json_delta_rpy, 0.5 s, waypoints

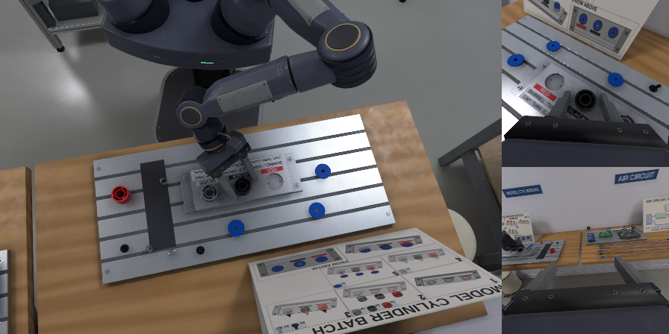R 237 -498 274, 91 30 -30, 31 -95 -2, 110. L 519 192 39, 48 50 -72, 72 -69 0, 55. Base. Camera 759 202 876, -32 1 -95, -10 99 4

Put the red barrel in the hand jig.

{"right": {"position": {"x": -0.2, "y": 0.2, "z": 0.3}, "rotation": {"roll": 0.0, "pitch": -0.1, "yaw": 0.0}}, "left": {"position": {"x": 0.0, "y": -2.8, "z": 14.0}, "rotation": {"roll": 0.1, "pitch": 0.0, "yaw": -0.6}, "grip": 0.51}}
